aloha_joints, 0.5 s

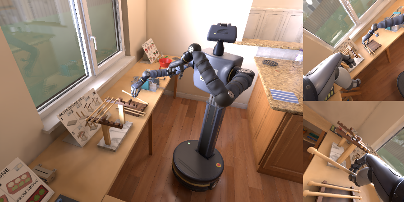R joints -30 41 34 108 76 -42 -33, 430 -488 192, 37 5 -93, 91 16 37, 8, tips 15 35 124, 24 57 126, 6 58 125, -10 42 56, -22 42 51. L joints 90 12 -52 109 85 -93 25, 393 -71 533, 0 0 -100, -36 93 0, 45, tips 15 -17 124, 24 -77 125, 6 -77 125, -10 -40 66, -21 -39 59. Torso joints 810. Base. Camera 1200 636 1059, -54 -63 -56, -76 65 0
[1.570, 0.213, -0.904, 1.894, 1.486, -1.628, 0.444, 0.47, 0.015, -0.017, 0.124, 0.024, -0.077, 0.125, 0.006, -0.077, 0.125, -0.010, -0.040, 0.066, -0.021, -0.039, 0.059, -0.519, 0.720, 0.593, 1.877, 1.329, -0.738, -0.571, 0.08, 0.015, 0.035, 0.124, 0.024, 0.057, 0.126, 0.006, 0.058, 0.125, -0.010, 0.042, 0.056, -0.022, 0.042, 0.051, 0.810, 0.000, 0.000, 0.000]

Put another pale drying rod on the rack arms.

[1.570, 0.213, -0.904, 1.893, 1.485, -1.627, 0.443, 0.47, 0.015, -0.016, 0.124, 0.024, -0.077, 0.126, 0.006, -0.077, 0.125, -0.010, -0.040, 0.066, -0.021, -0.039, 0.059, -0.265, 0.623, 0.497, 2.281, 0.598, -1.084, 0.220, 0.00, 0.015, 0.043, 0.122, 0.023, 0.053, 0.124, 0.006, 0.055, 0.124, -0.010, 0.043, 0.056, -0.021, 0.041, 0.052, 0.810, 0.000, 0.000, 0.000]
